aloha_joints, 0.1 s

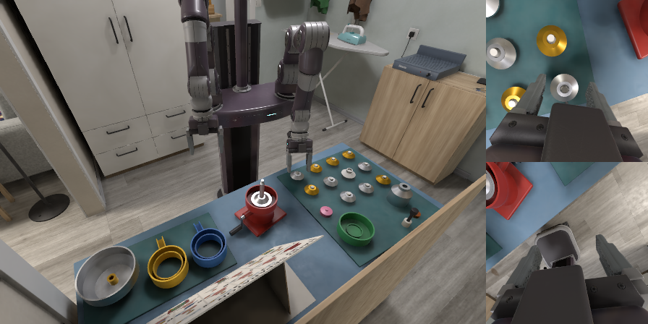R joints 12 -9 29 132 0 20 0, 310 -244 211, 14 -3 -99, -21 -98 0, 94. L joints -13 26 37 126 0 -34 0, 363 115 67, 40 -10 -91, -24 -97 0, 70. Torso joints 697. Base. Camera 1025 -317 740, -74 21 -64, 29 96 -1
[-0.235, 0.453, 0.651, 2.195, -0.005, -0.586, 0.003, 0.74, 0.217, -0.150, 0.501, 2.296, -0.002, 0.350, -0.006, 1.00, 0.697, 0.000, 0.000, 0.000]

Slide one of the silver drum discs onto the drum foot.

[-0.233, 0.521, 0.687, 2.144, -0.007, -0.639, 0.001, 0.74, 0.217, -0.150, 0.501, 2.295, -0.002, 0.350, -0.006, 1.00, 0.697, 0.000, 0.000, 0.000]
